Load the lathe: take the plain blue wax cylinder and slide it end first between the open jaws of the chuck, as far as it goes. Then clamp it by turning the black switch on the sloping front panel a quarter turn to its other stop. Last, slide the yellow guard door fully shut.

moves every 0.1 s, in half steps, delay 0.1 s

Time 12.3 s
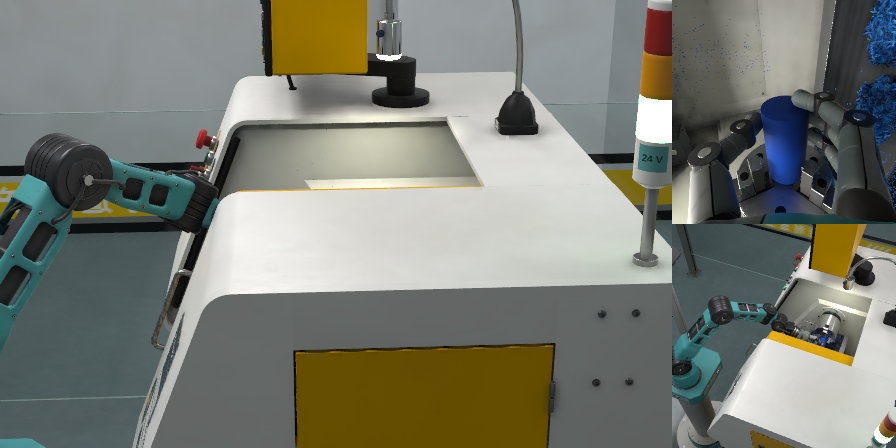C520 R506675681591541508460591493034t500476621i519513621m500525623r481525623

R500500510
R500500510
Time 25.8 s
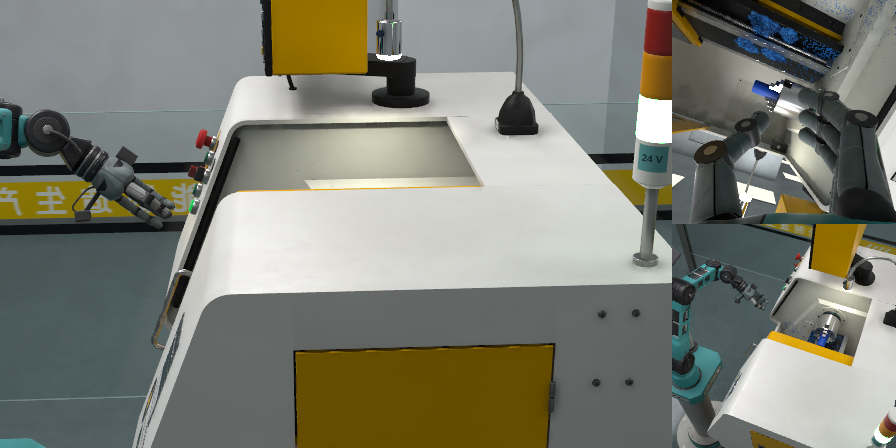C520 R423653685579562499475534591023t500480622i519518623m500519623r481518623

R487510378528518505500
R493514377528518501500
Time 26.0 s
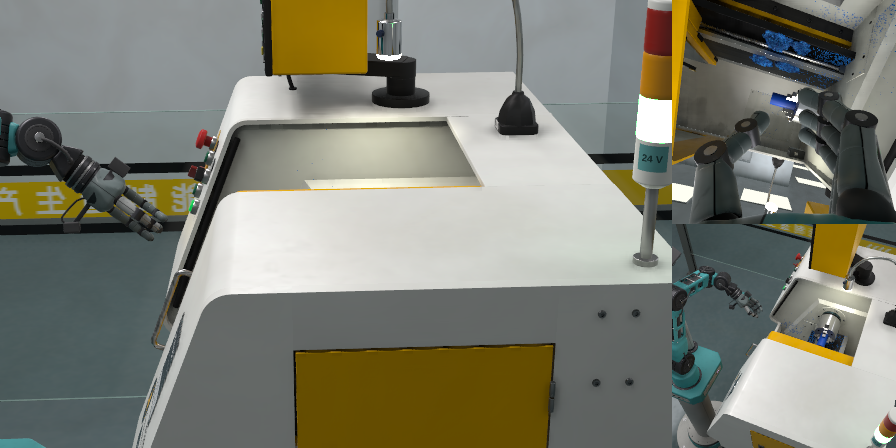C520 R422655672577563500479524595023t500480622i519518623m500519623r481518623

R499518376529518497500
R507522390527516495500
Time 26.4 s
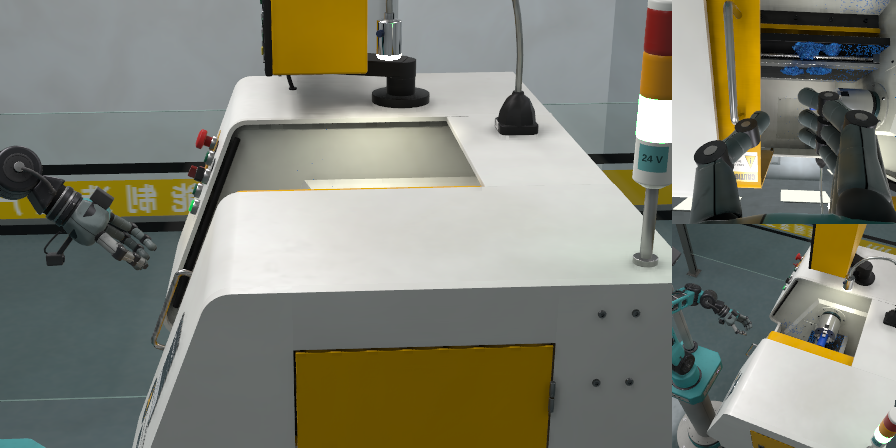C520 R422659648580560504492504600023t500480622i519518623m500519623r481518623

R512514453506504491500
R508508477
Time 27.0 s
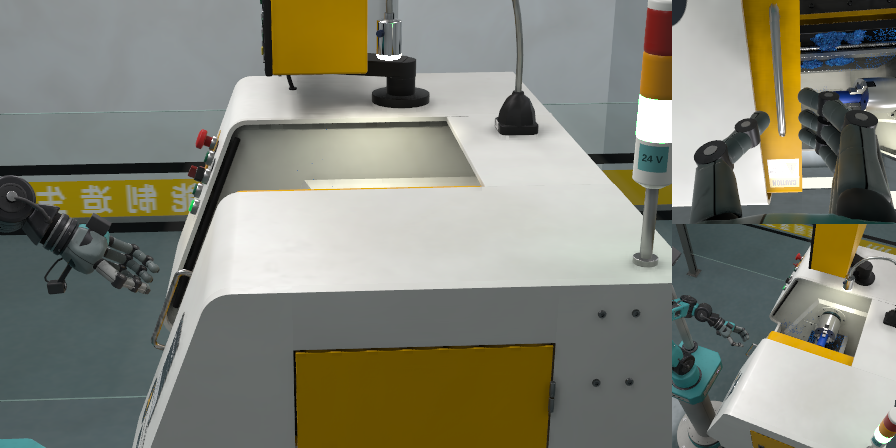C520 R424662639583556504494500600023t500480622i519518623m500519623r481518623

R511508498
R516514499
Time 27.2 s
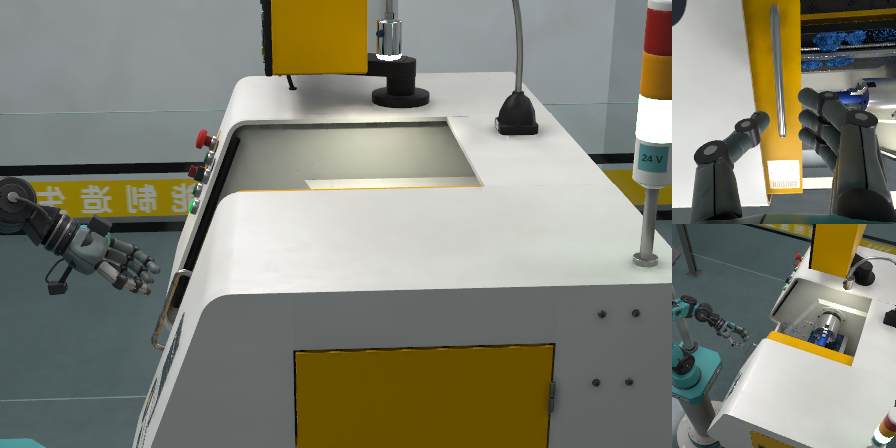C520 R425663638583556504494500600023t500480622i519518623m500519623r481518623

R523520498
R527522499
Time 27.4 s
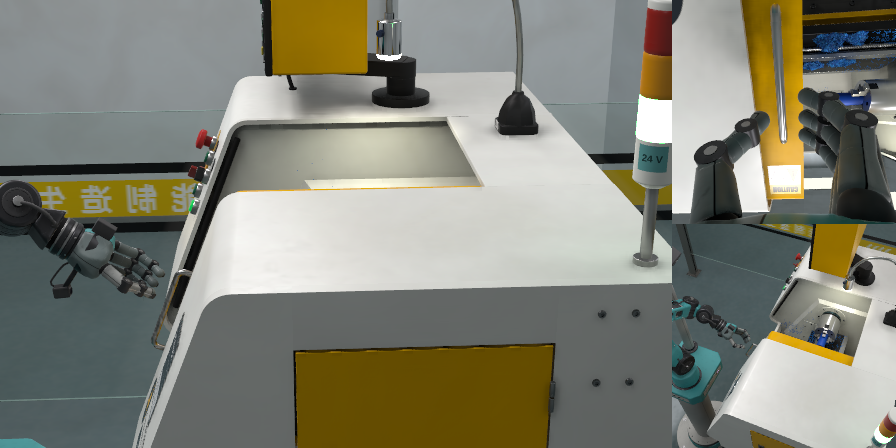C520 R428665638583556504495501600023t500480622i519518623m500519623r481518623

R529522499
R522518500
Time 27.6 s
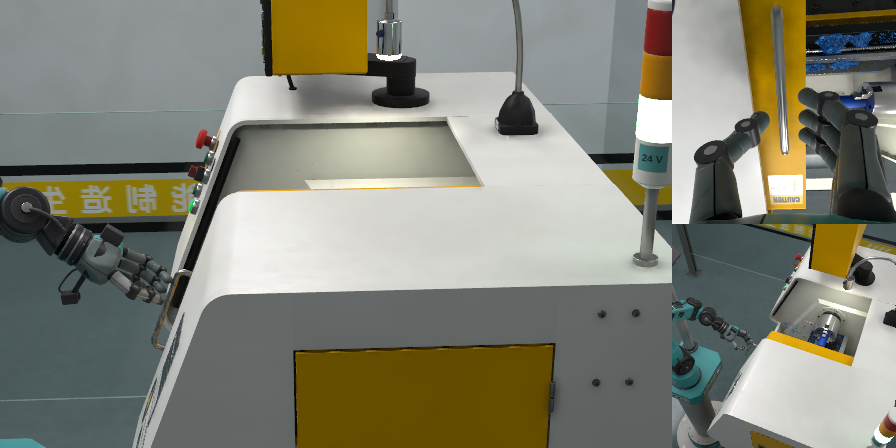C520 R431667638583556504495501600023t500480622i519518623m500519623r481518623

R516512501
hold
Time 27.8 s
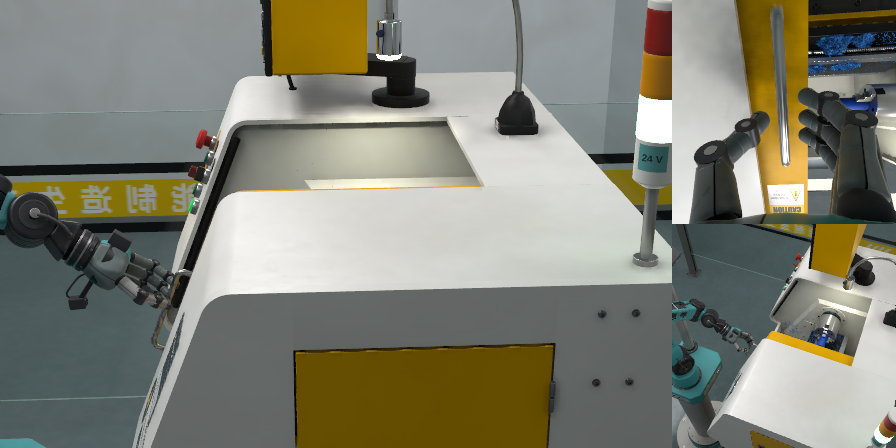C520 R433669638583556504495500600023t500480622i519518623m500519623r481518623

hold
R500500500
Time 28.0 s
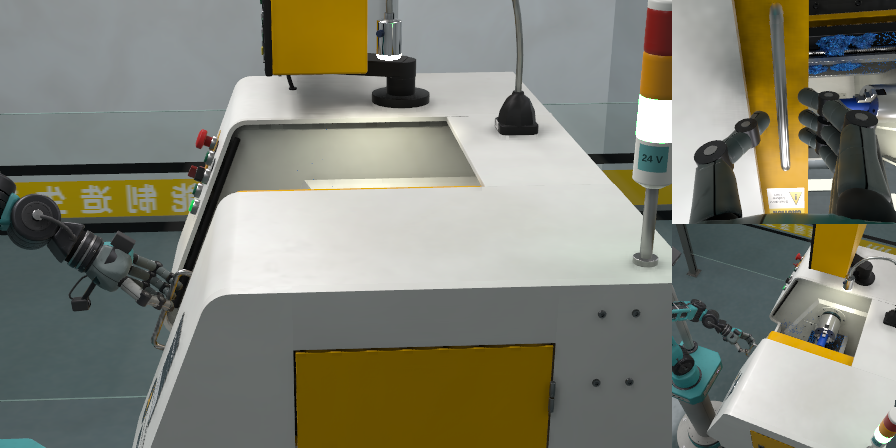C520 R433669638583556504494500600023t500480622i519518623m500519623r481518623

hold
Rt500502500i500498500m500499500r500499500
Rt500506500i500494500m500495500r500496500
hold
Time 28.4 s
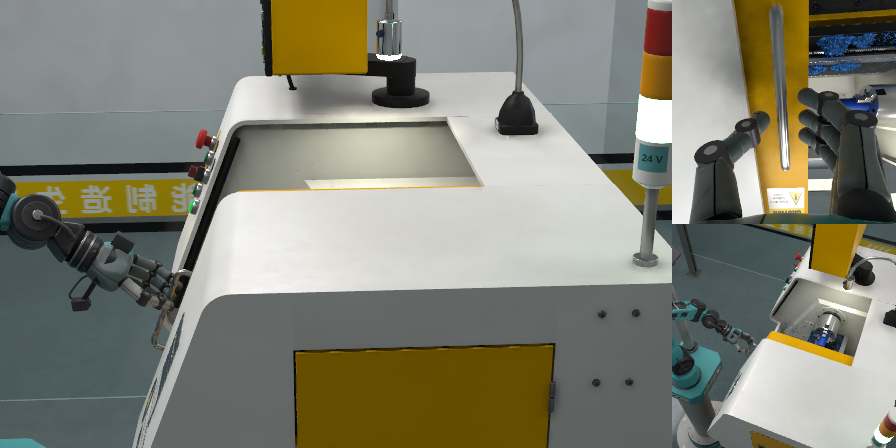C520 R433669638583556504494500600021t500482622i519517623m500518623r481518623

Rt500506499i500494499r500496500
Rt500506499i500494499m500495500r500496500
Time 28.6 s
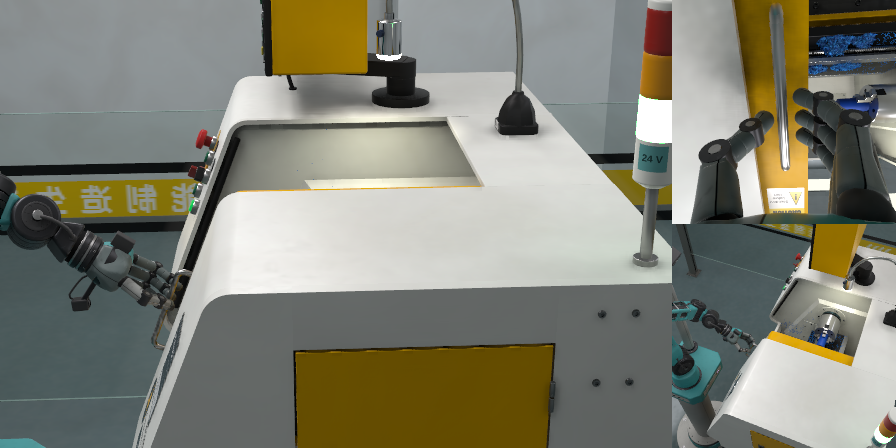C520 R433669638583556504494500600014t500485622i519513623m500514623r481515623

Rt500505500i500495500m500495500r500496500
Rt500505500i500496500r500496500
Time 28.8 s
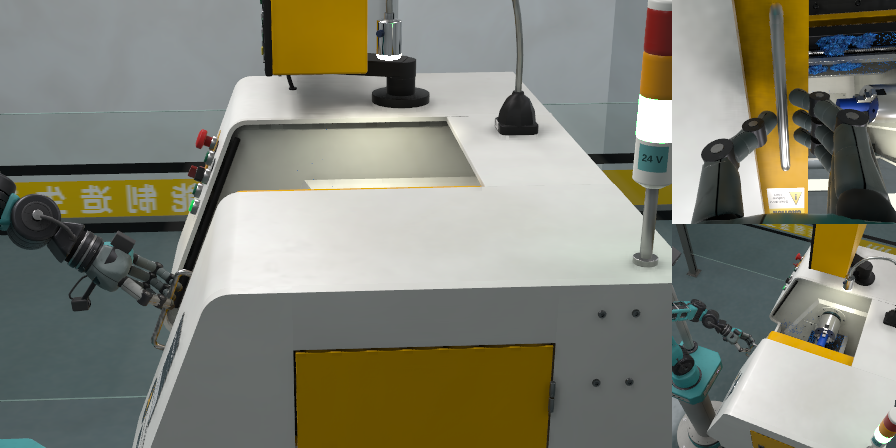C520 R433669638583556504494500600009t500488622i519510623m500512623r481513623

Rt500499500i500496500m500495500r500496500
Ri500501500m500495500r500496500
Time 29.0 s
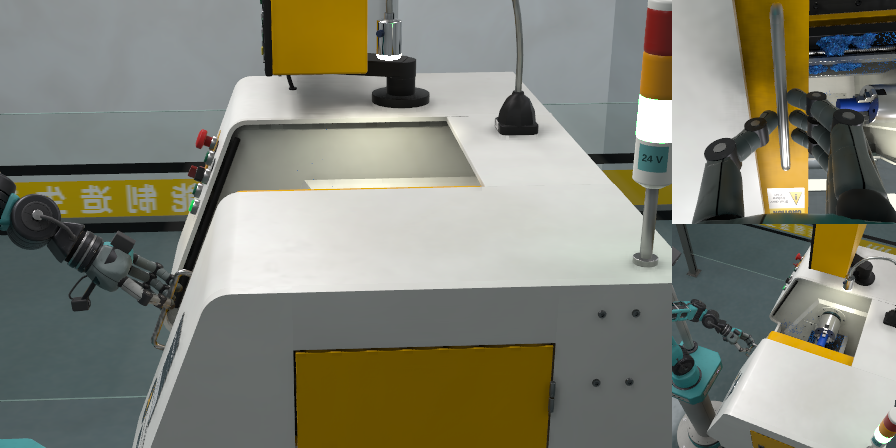C520 R433669638583556504494500600007t500488622i519509623m500510623r481511623

Rm500495500r500496500
Ri500501500m500500499r500496500
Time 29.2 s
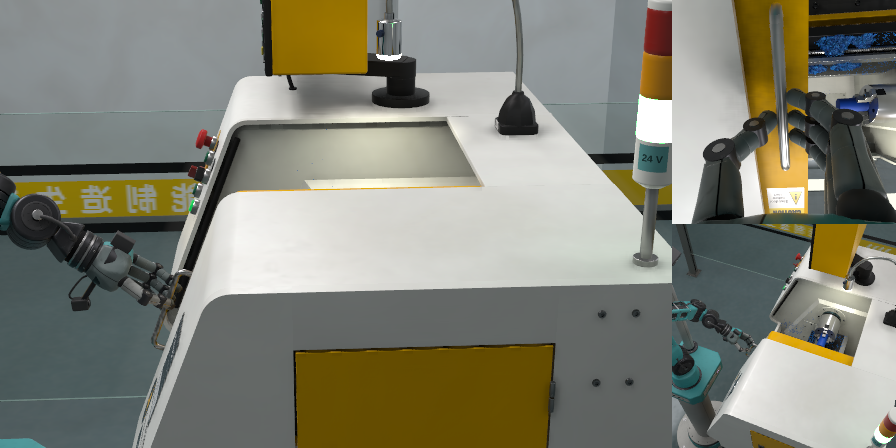C520 R433669638583556504494500600007t500487622i519510623m500508624r481508623

Rm500501499r500495500
Rr500495500
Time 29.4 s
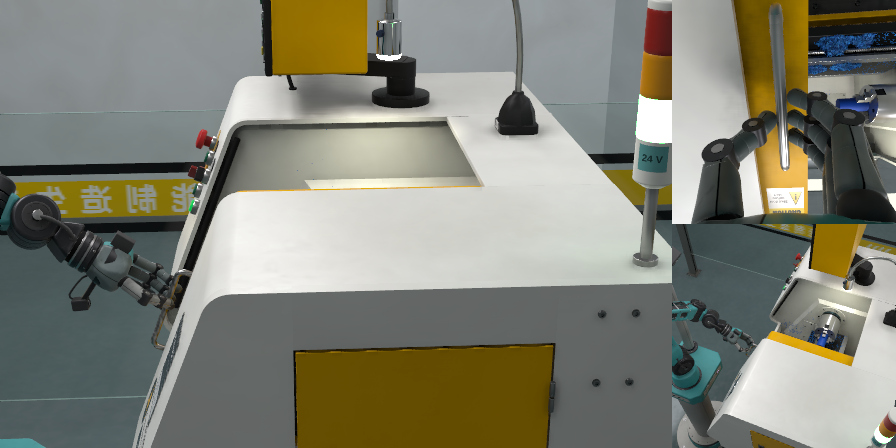C520 R433669638583556504494500600007t500486622i519510623m500509623r481507623

Rt500508497i500496498m500494498r500497498
Rt500515494i500492497m500490497r500494497
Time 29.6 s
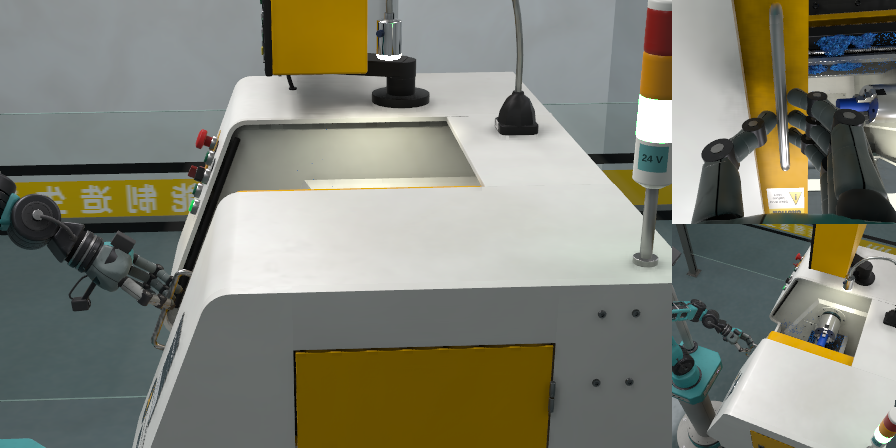C520 R433669638583556504494500600007t500487622i519510623m500509623r481506624

Rt500514494r500494496
R500500502m500491497
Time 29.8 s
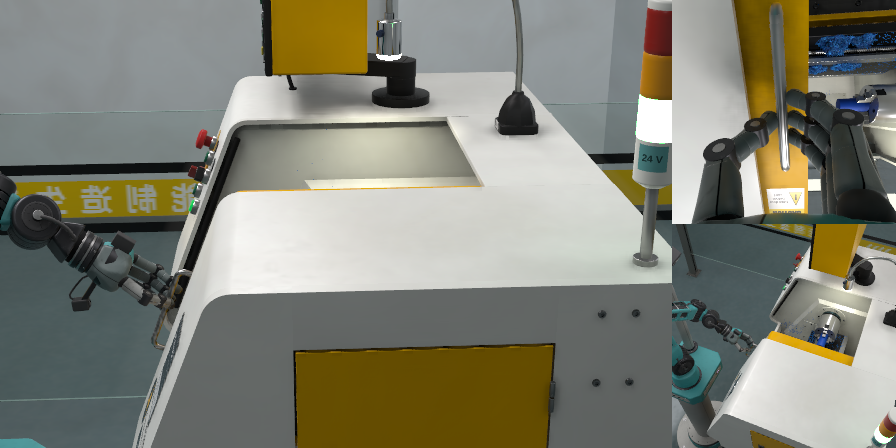C520 R433669638583556504494500600004t500489621i519508623m500508623r481505623

R497500520t500513494i500493498r500493497
R495500542502502498500i500493497m500491496
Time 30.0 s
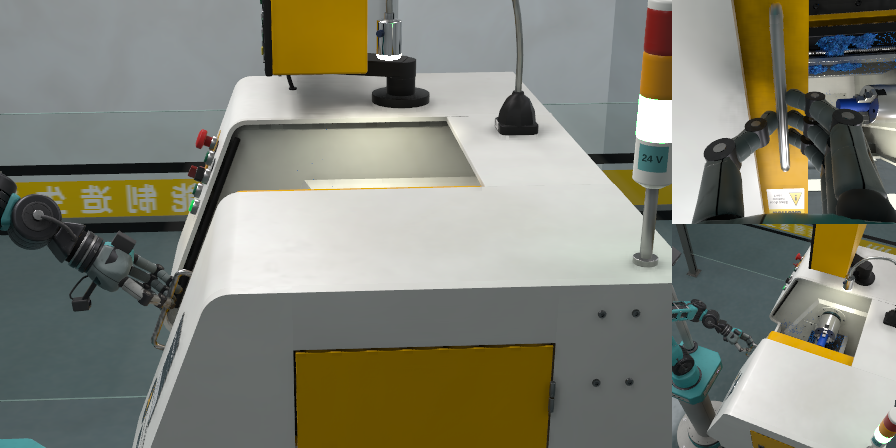C520 R433669639583556504495501600003t500488622i519507622m500506623r481504622

R494500578502500498500t500517492
R494500603t500520490m500492497
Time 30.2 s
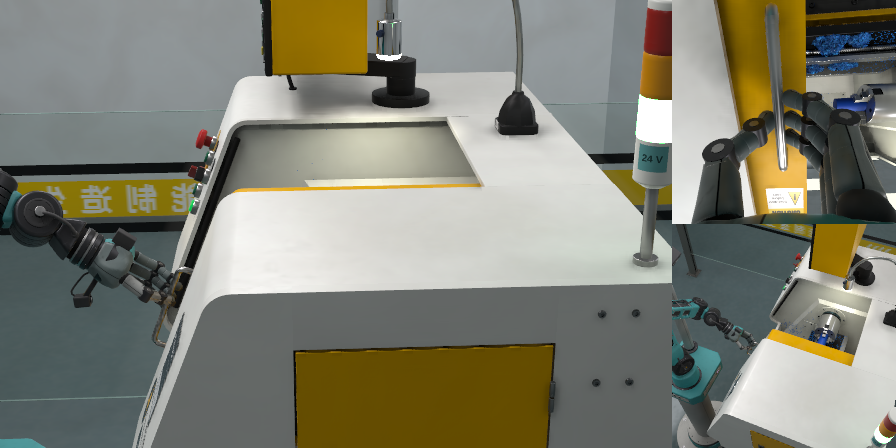C520 R433669645583556503496500600003t500486622i519505622m500505622r481503622

R492500614t500521489
R492500614t500521489m500492497
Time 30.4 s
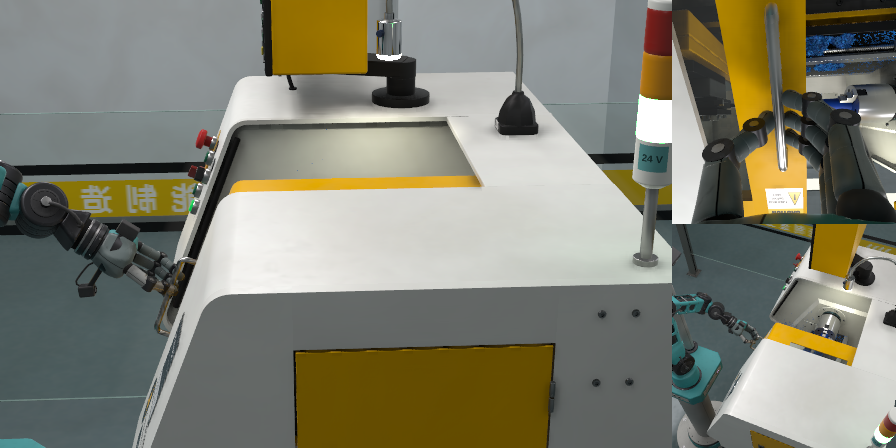C520 R432669657583556504496500600003t500487622i519506622m500505623r481503622

R493500612i500495498r500495497
R492500614
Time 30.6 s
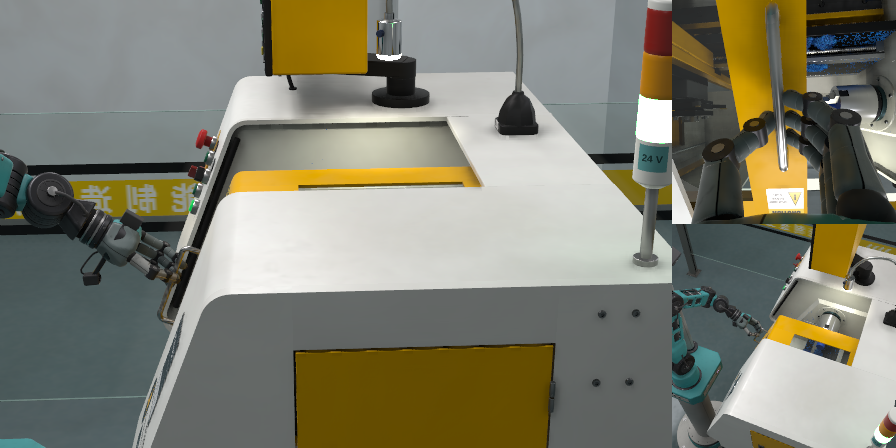C520 R431669668583556503496500600003t500488621i519506622m500505623r481503622

R493500612m500491496
R492500614
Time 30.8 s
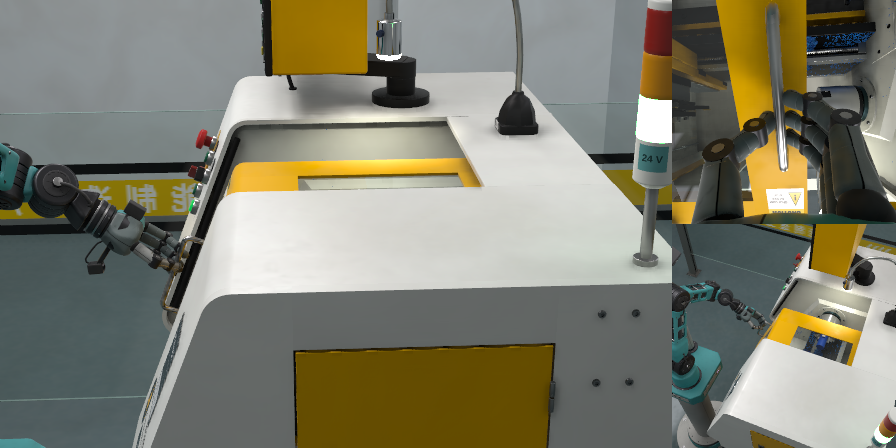C520 R431669680583556503496500600003t500488621i519506622m500505623r481503622

R494500615
R494500615
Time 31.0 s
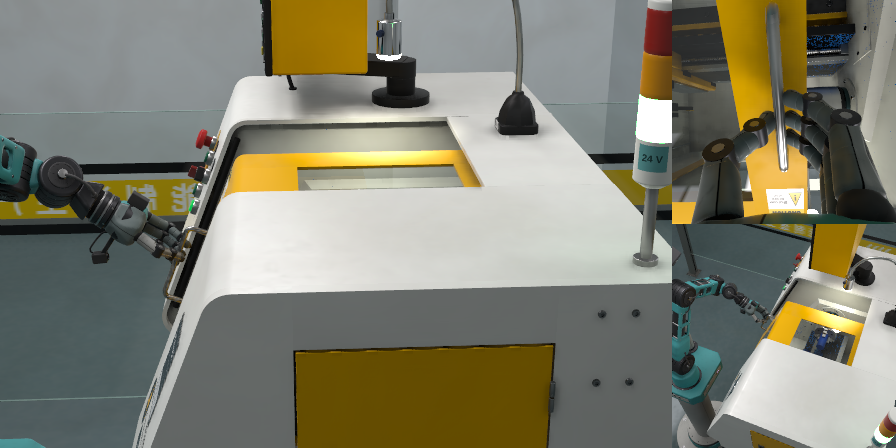C520 R430669691583556503496500600002t500488621i519506622m500505623r481503622

R493502612
R493502610
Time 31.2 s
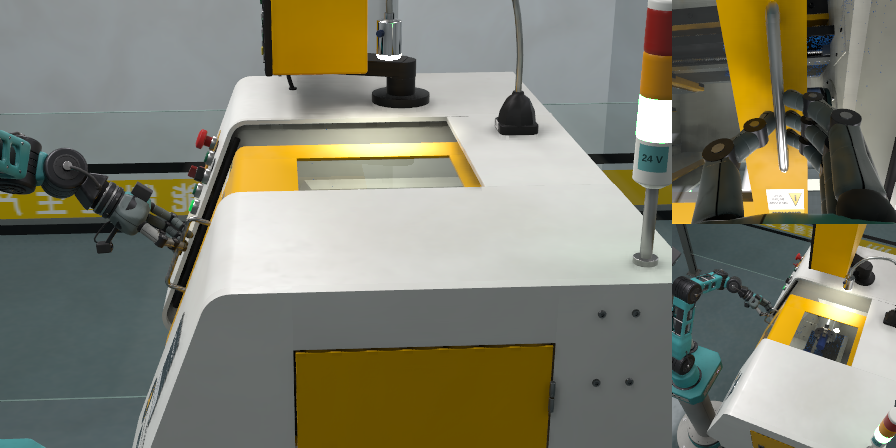C520 R430669702583556503496500600002t500488621i519506622m500505623r481503622

R495502597
R497502577
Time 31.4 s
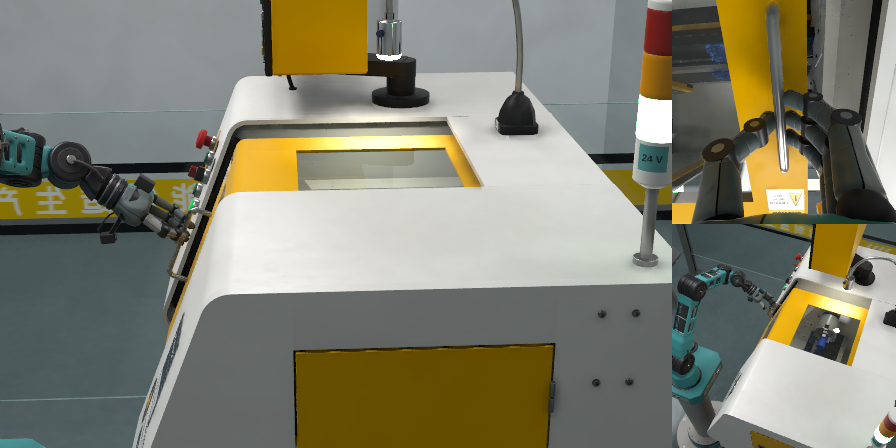C520 R429669713583556504496500600002t500488621i519506622m500505623r481503622

R497502552
R498502536i500494498m500490495r500496498
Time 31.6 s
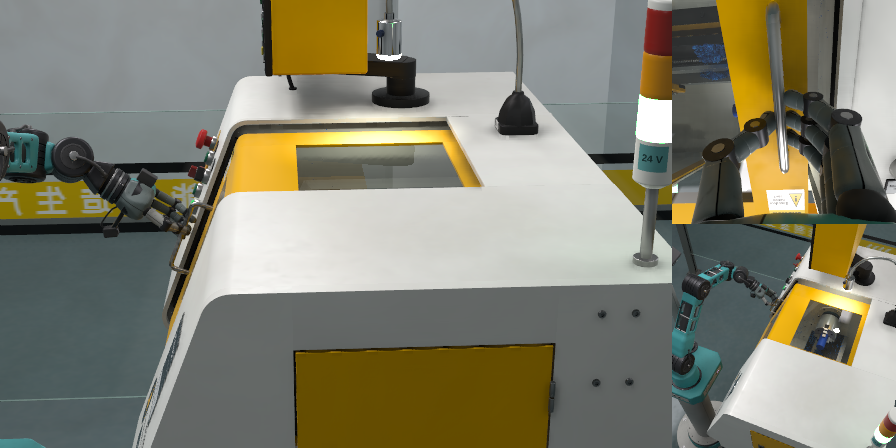C520 R429669718583556504495500600002t500489621i519507622m500505623r481503622

hold
hold
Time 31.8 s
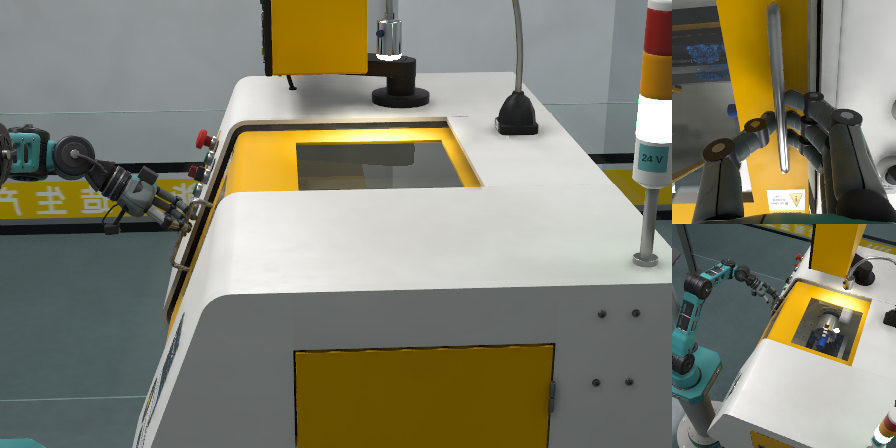C520 R429669720583556504496500600001t500489621i519507622m500505623r481503622

R499500504
Ri500492497r500496499
hold
R497500506
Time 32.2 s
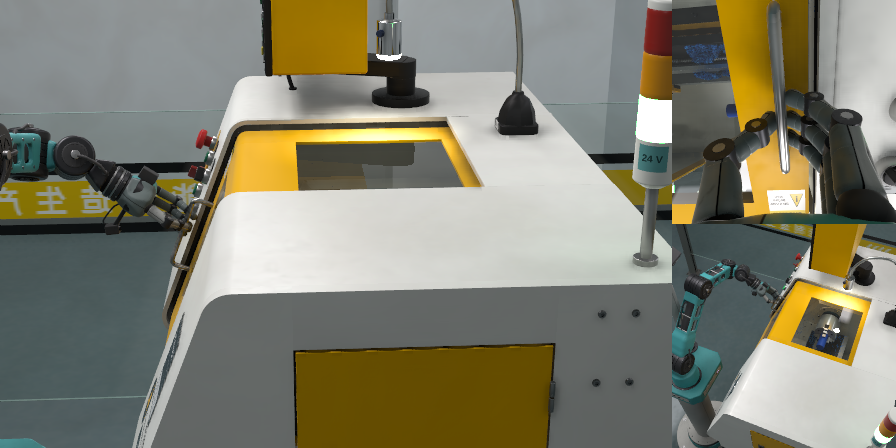C520 R429669720583556504495500600001t500489621i519507622m500505623r481503622

R497500508
R499500508
R499500508
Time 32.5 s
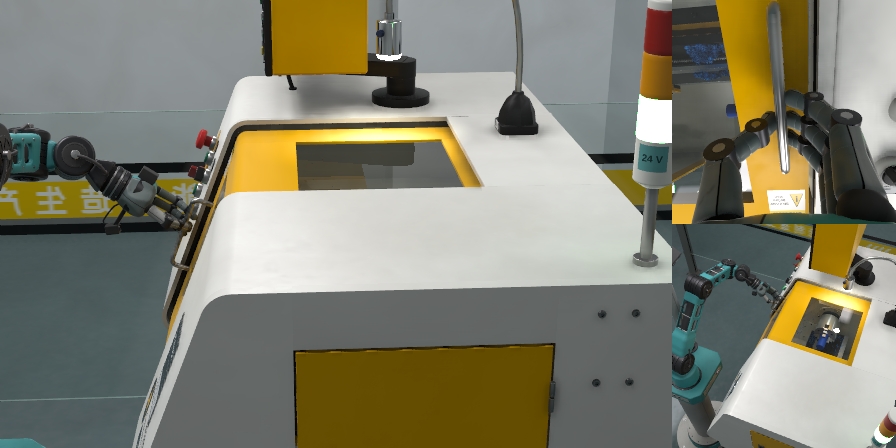C520 R429669720583556504495500600001t500489621i519507622m500505623r481502622

R497500508
R496500510m500490495r500499499
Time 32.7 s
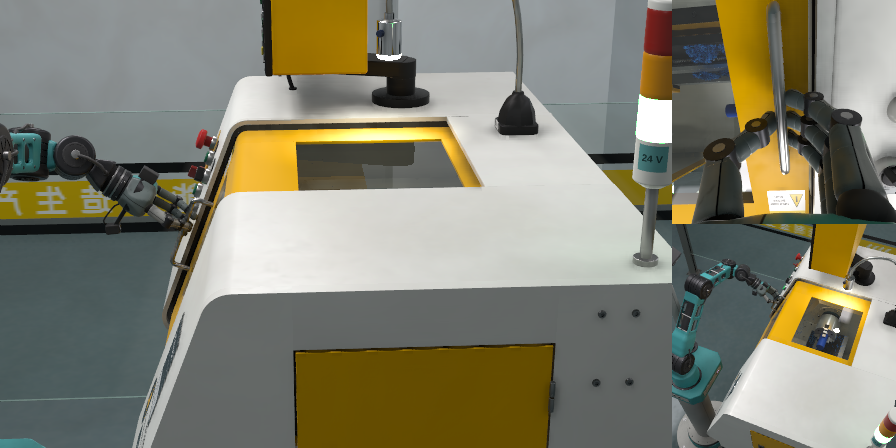C520 R429669721583556504496500600000t500489621i519507622m500505622r481502622

hold
R497500508
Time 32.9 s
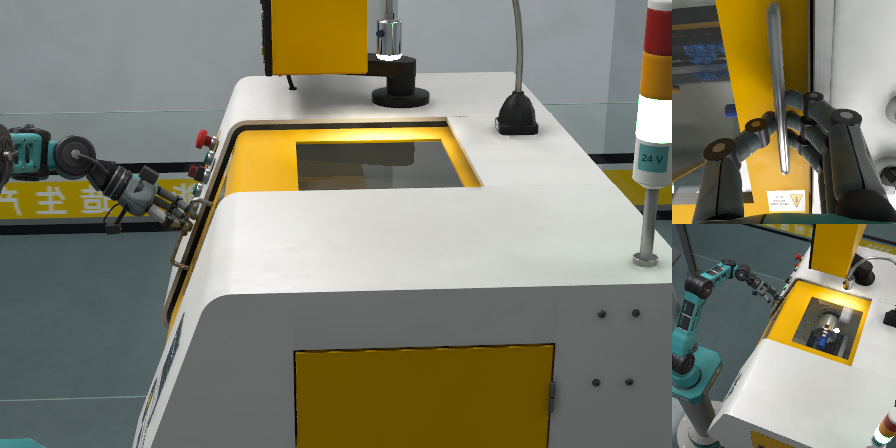C520 R429669721583556504496500600000t500489621i519507622m500505622r481502622

R496500510
hold
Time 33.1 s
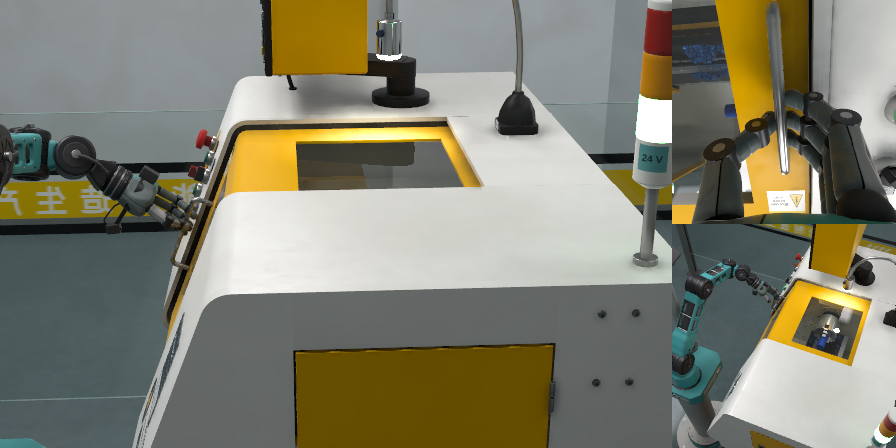C520 R429669721583556504496500600000t500489621i519506622m500504622r481502621

R494498509r500495497
R494498511
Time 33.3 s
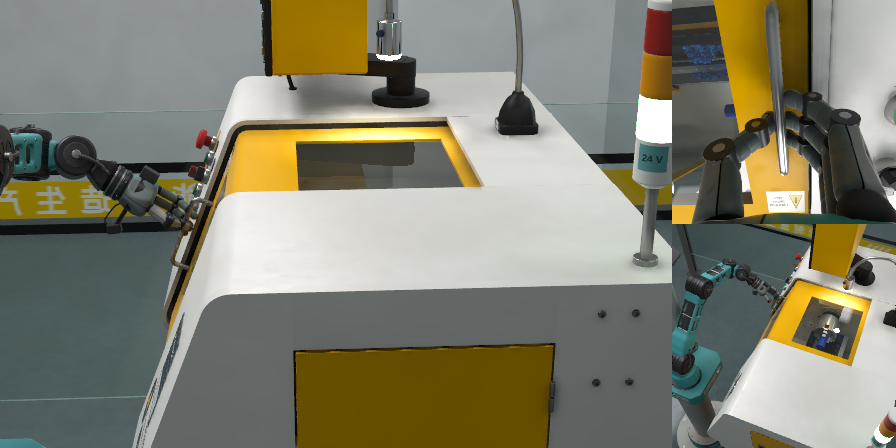C520 R429669721583556504496500600000t500489621i519506622m500503622r481502621

R494498513r500496498
R498500500i500495498r500498499
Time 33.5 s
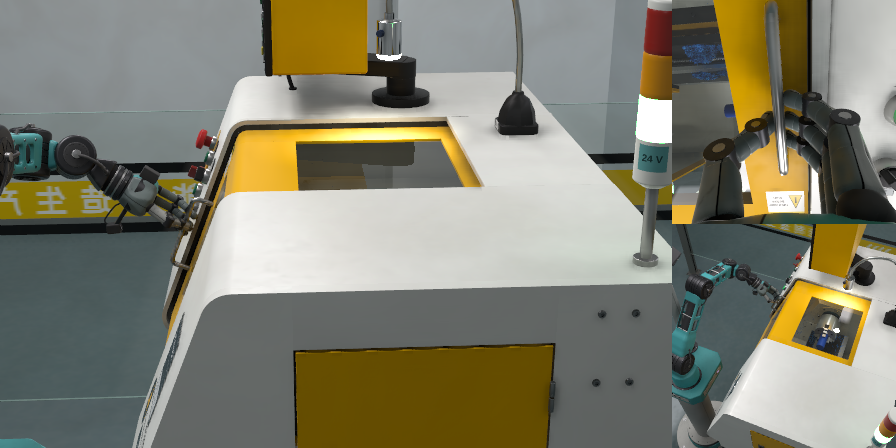C520 R429669722583556504496500600000t500489621i519505622m500503622r481500620

Rm500493496
R496498499500500500500t500519490i500494498
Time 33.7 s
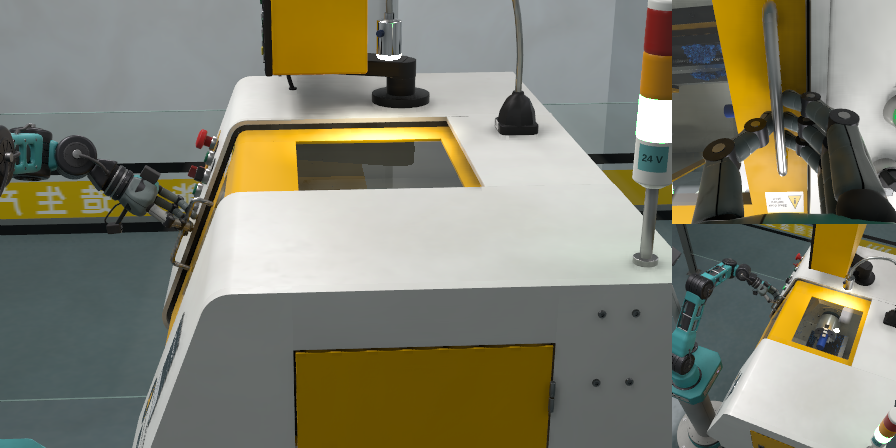C520 R430669721583556504495500600000t500491620i519506622m500503622r481500620

Ri500492497m500491496r500497499
R493498505t500516492i500491496
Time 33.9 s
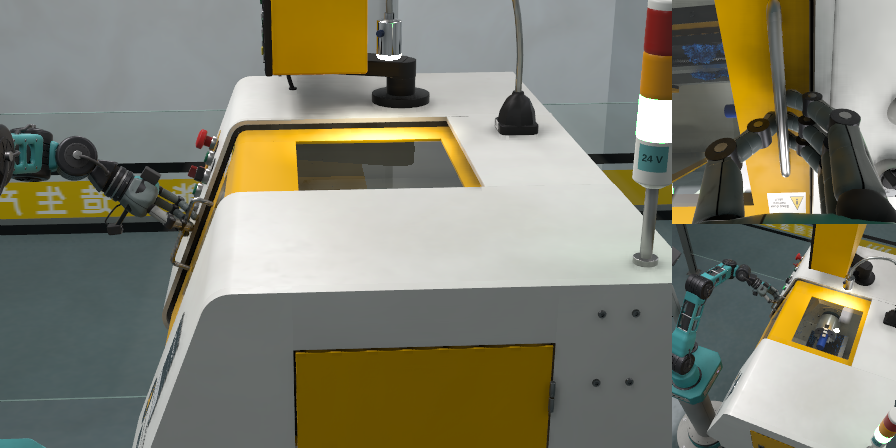C520 R430669721583556504496500600000t500492620i519506623m500503622r481500620

hold
R500500500500500500500
hold
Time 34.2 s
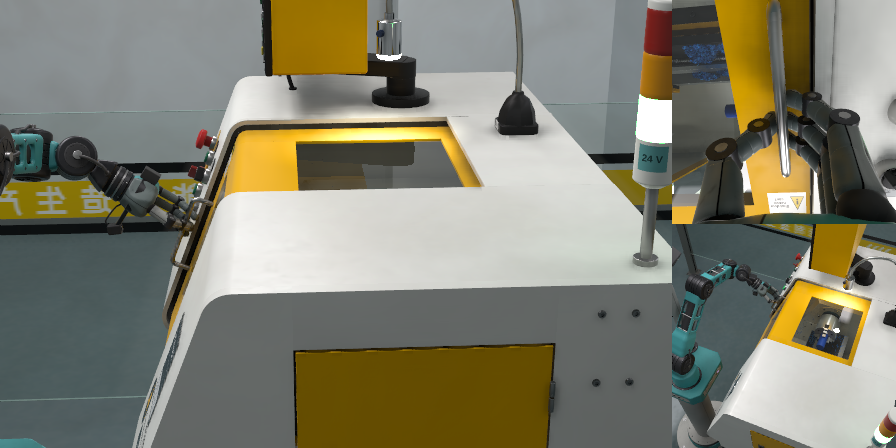C520 R430669721583556504496500600000t500493620i519506622m500502622r481499620

Rt500515492i500490496r500496498
Ri500490496m500492496
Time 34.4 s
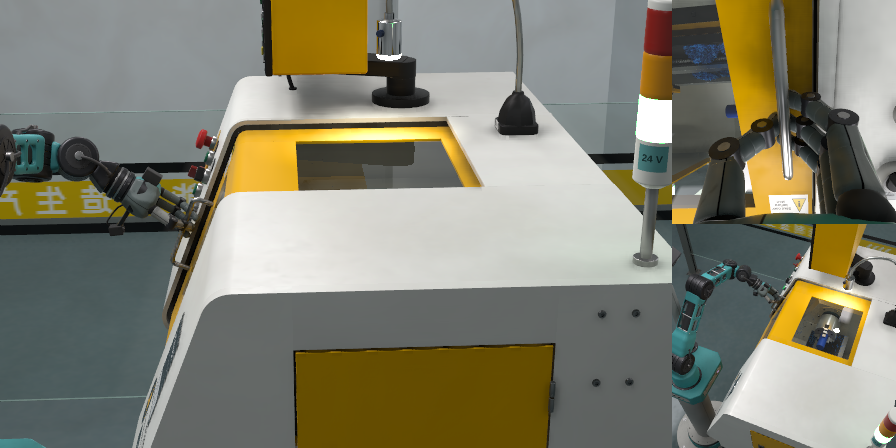C520 R431669720583556503496500600000t500495619i519504622m500502622r481498620

Rt500512494i500491496
Rt500505498i500496499m500496498r500499500
Rt500499500i500501500m500499499r500501500
Rt500498499m500501499
Rt500498499i500501499m500502500r500502500
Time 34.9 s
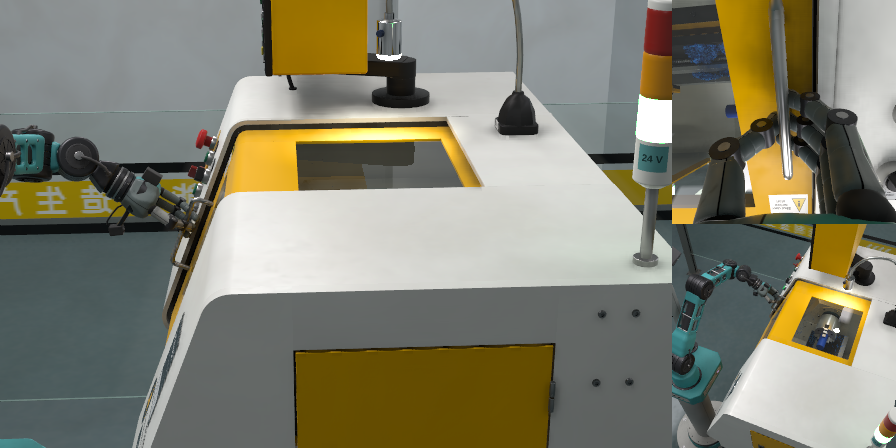C520 R430669721583556503496500600000t500493620i519505623m500503622r481498620

Rt500498499i500501499m500502500
Rt500498499i500502499m500502500r500503500
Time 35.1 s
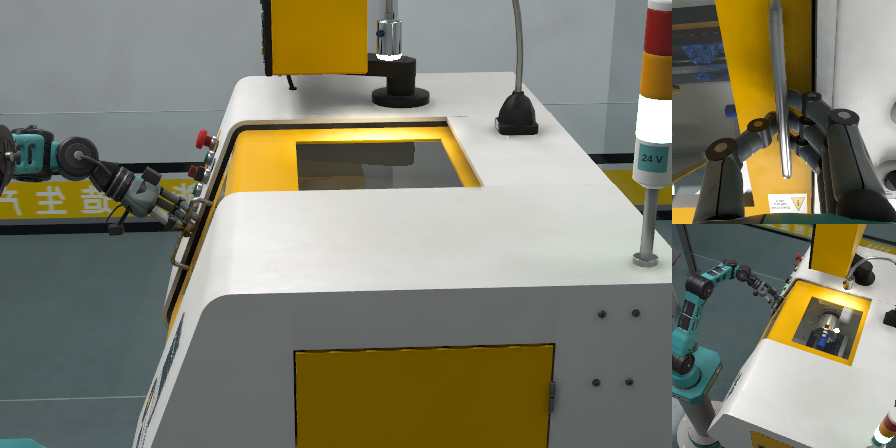C520 R430669721583556504496500600000t500491620i519507623m500504622r481500620

Rt500495500i500506500m500506500r500508501
Rt500489501i500512500m500512501r500514502
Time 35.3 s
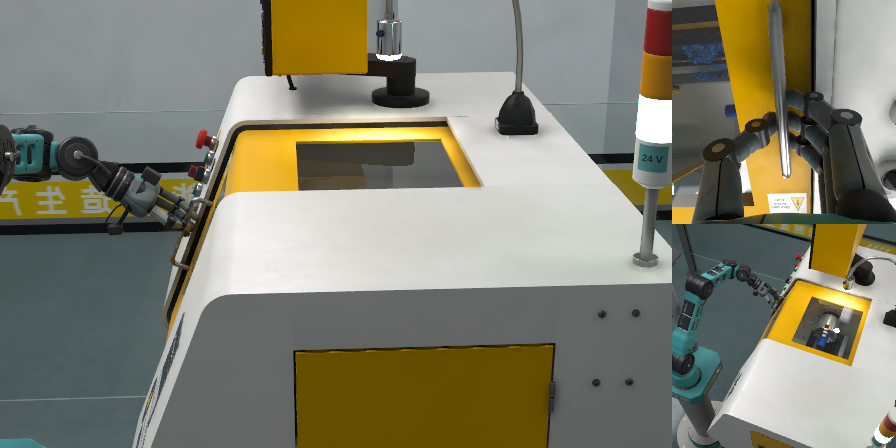C520 R430669721583556504496500600001t500490619i519508622m500505622r481501620

Rt500485502i500512501m500514501r500517503
Rt500490502i500508501r500513502
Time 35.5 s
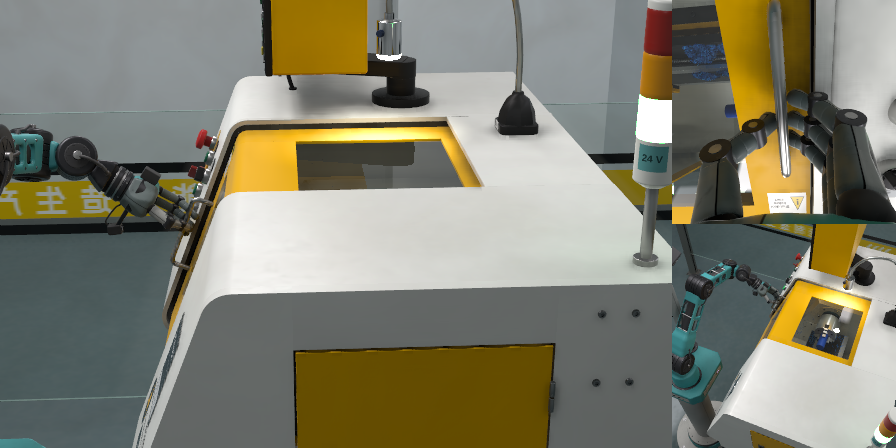C520 R430669721583556504496500600012t500485620i519514622m500512623r481509621

Rt500495501
R500500500t500500501
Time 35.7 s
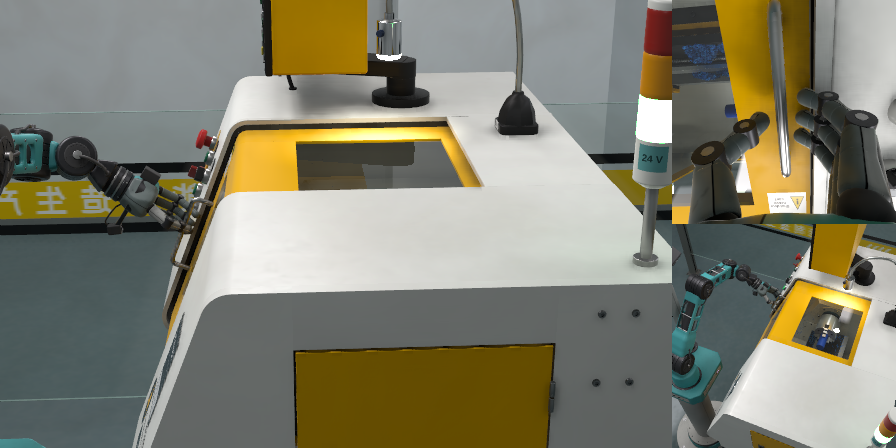C520 R430669721583556504496500600025t500478621i519519623m500518623r481517623

R492494501500498502500r500502500
R481488503499496506500
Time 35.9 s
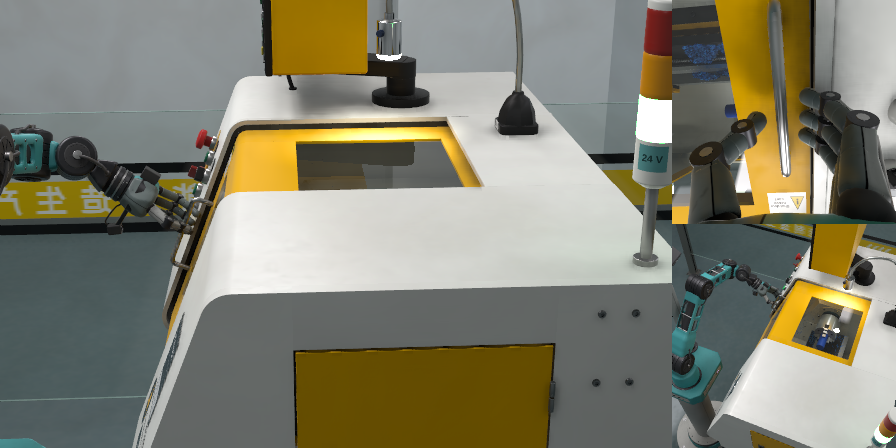C520 R430669721583556504496500600027t500478622i519519623m500520623r481519623

R467476500500496510500
R458464499500496514500
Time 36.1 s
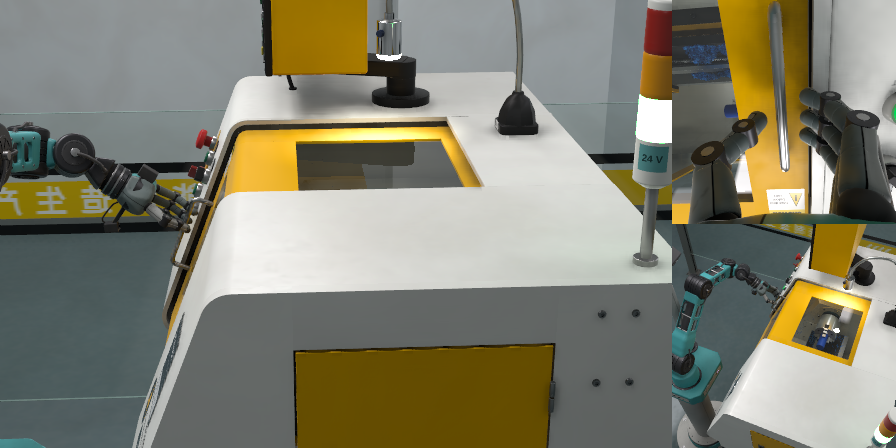C520 R427667721581558505494500600026t500478622i519519623m500520623r481519623

R448452495500496514500
R444446494500496514500
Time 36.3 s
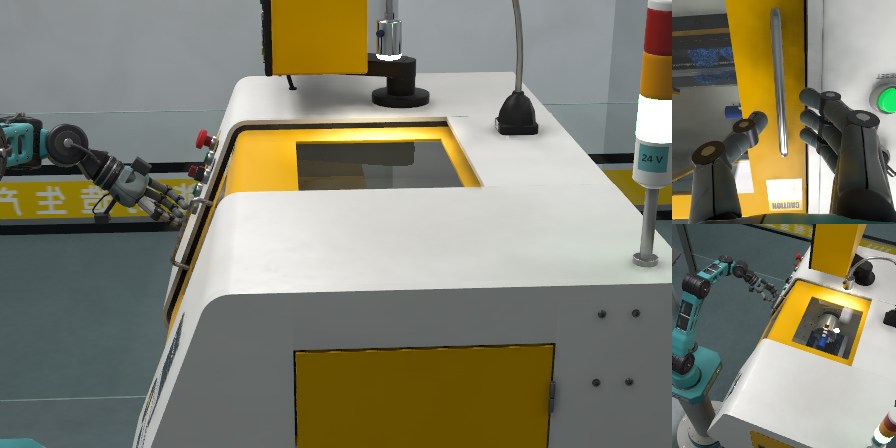C520 R422663721578562506492500600026t500479622i519519623m500520623r481520623

R450452493500498510500
R464464496
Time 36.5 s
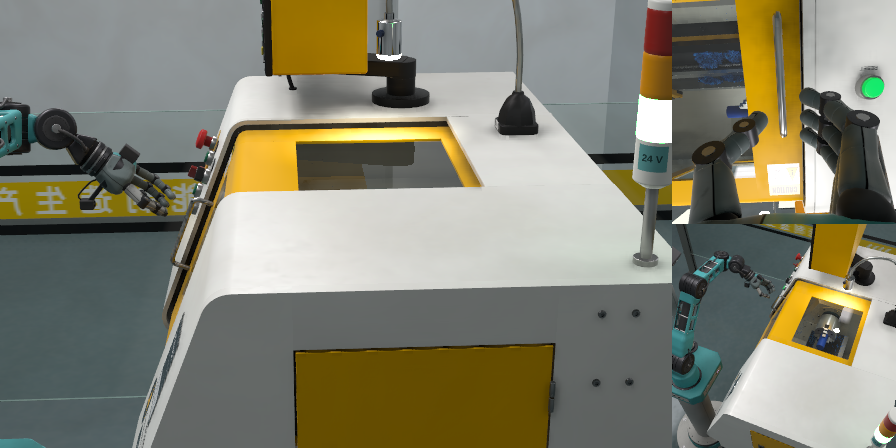C520 R416657720575566508491499600026t500479622i519519623m500520623r481520623

R478480498500500502500
R492492499
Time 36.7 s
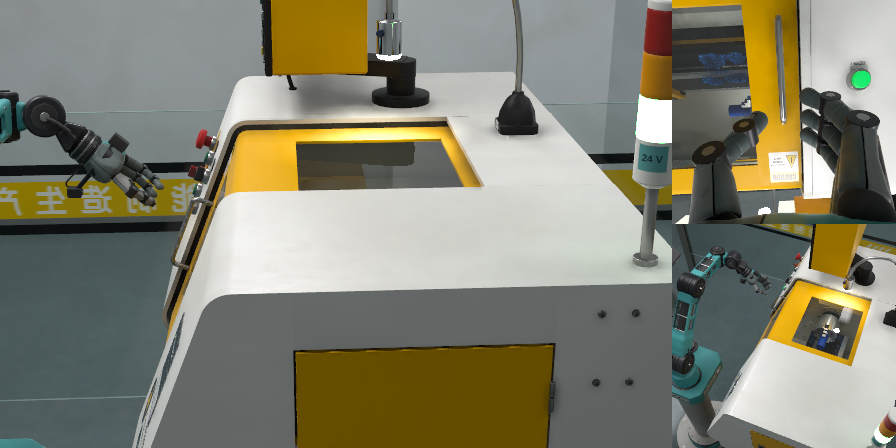C520 R412654720574567508491499600026t500479622i519519623m500520623r481520623

hold
hold
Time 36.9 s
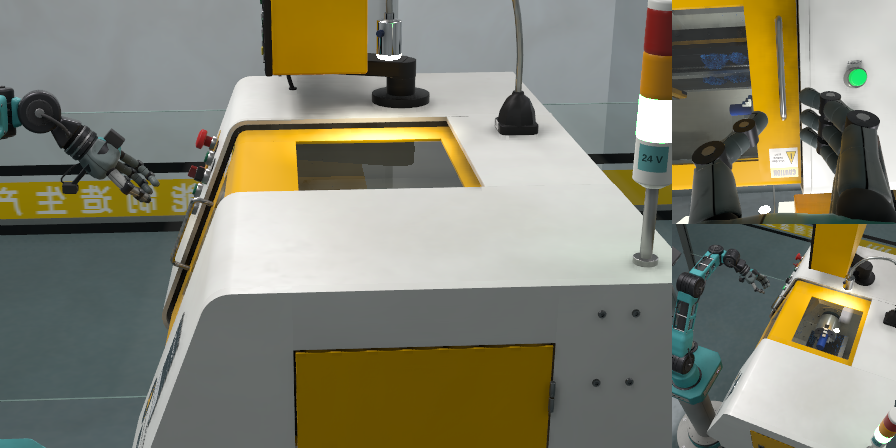C520 R412653720574567508491499600026t500479622i519519623m500520623r481520623

hold
hold
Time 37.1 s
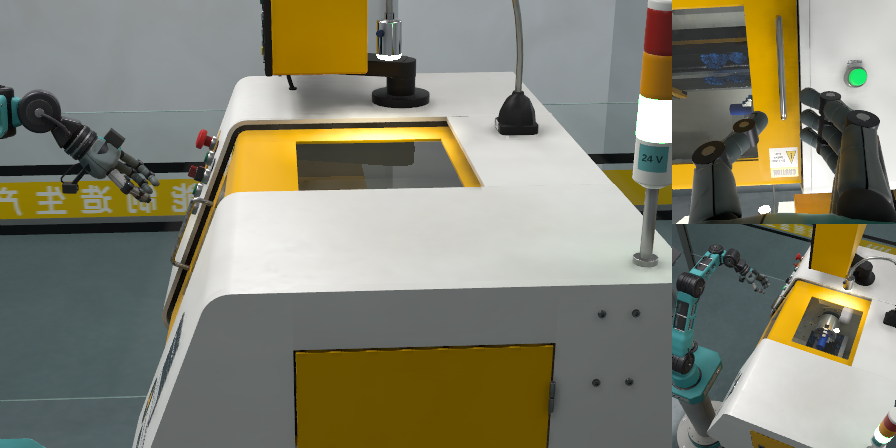C520 R412653720574567507491499600026t500479622i519519623m500520623r481520623

hold
hold
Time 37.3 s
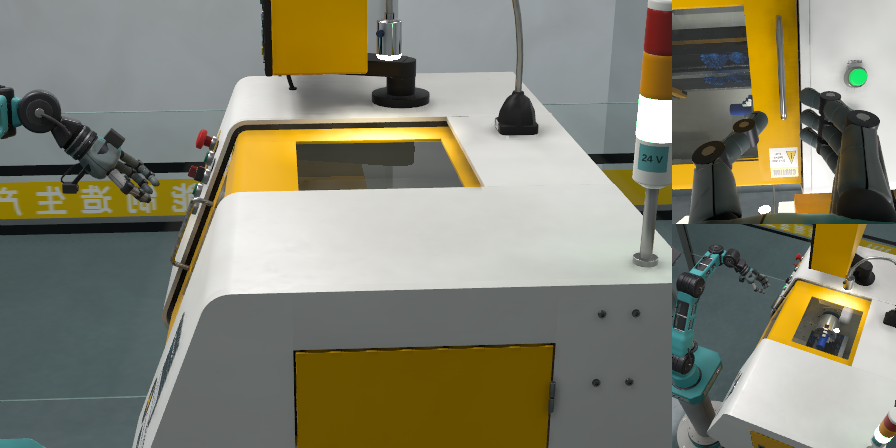C520 R412653720574567507491499600026t500479622i519519623m500520623r481520623

hold
hold
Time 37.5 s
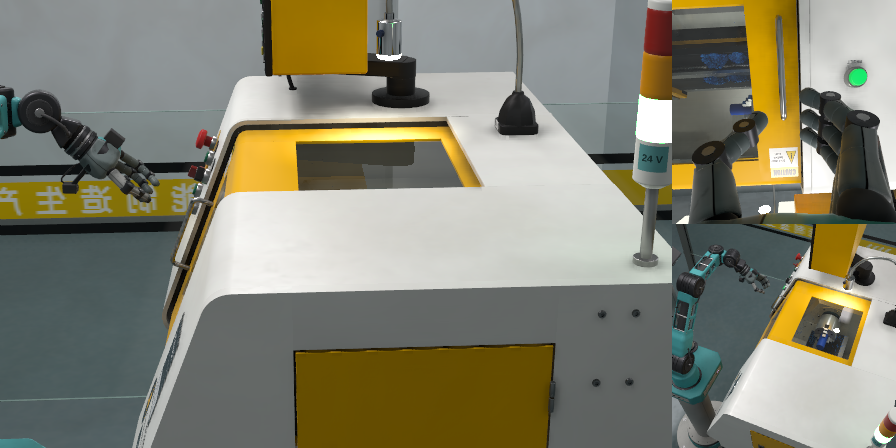C520 R412653720574567507491499600026t500479622i519519623m500520623r481520623

hold
hold
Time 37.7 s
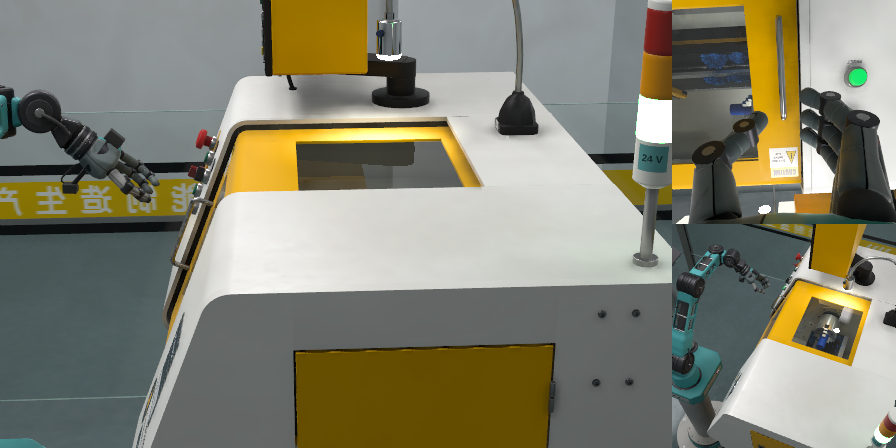C520 R412653720574567507491499600026t500479622i519519623m500520623r481520623

done
